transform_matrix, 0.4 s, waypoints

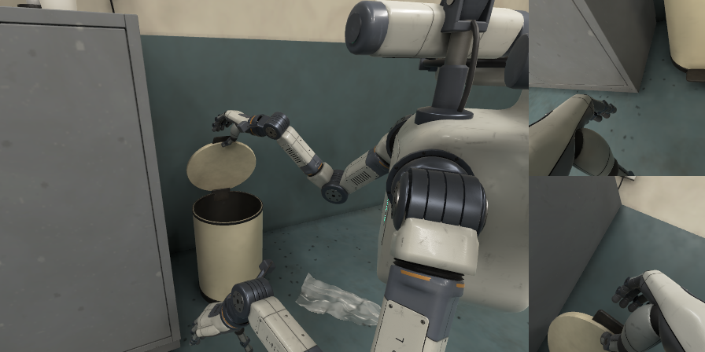R 607 -273 590, 70 -15 -69, 63 -32 71, 44, tips 14 18 125, 21 77 125, 4 77 125, -12 78 122, -27 80 110. L 390 127 230, -7 -13 -99, -99 8 6, 96, tips 15 12 123, 21 -106 124, 4 -106 125, -13 -107 122, -28 -104 102. Camera 138 546 817, 33 -87 -36, -93 -36 1
right matrix: 0.326 0.630 0.704 0.607 0.936 -0.320 -0.147 -0.273 0.133 0.707 -0.694 0.590; gripper: 0.044; thumb: 0.014 0.018 0.125; index: 0.021 0.077 0.125; middle: 0.004 0.077 0.125; ring: -0.012 0.078 0.122; little: -0.027 0.080 0.110
left matrix: -0.068 -0.995 -0.074 0.390 -0.988 0.077 -0.131 0.127 0.136 0.064 -0.989 0.230; gripper: 0.096; thumb: 0.015 0.012 0.123; index: 0.021 -0.106 0.124; middle: 0.004 -0.106 0.125; ring: -0.013 -0.107 0.122; little: -0.028 -0.104 0.102

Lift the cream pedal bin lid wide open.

right matrix: 0.334 0.668 0.665 0.668 0.926 -0.364 -0.099 -0.347 0.176 0.649 -0.740 0.620; gripper: 0.043; thumb: 0.014 0.020 0.124; middle: 0.004 0.077 0.126; ring: -0.013 0.078 0.122
left matrix: -0.068 -0.995 -0.074 0.390 -0.988 0.078 -0.131 0.127 0.136 0.064 -0.989 0.230
